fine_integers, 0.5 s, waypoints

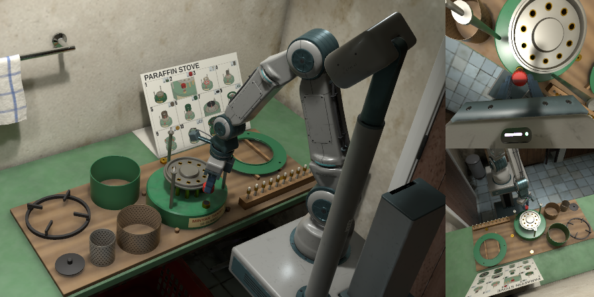R 404 125 166, 11 8 -99, 64 -77 1, 33. Base. Camera -630 977 1253, 62 -53 -58, -58 -81 12
40396,12466,16551,-29130,-10504,-2076,3311,0,0,0

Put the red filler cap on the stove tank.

40533,12477,12864,-29115,-10343,-2015,2816,-8,1,3
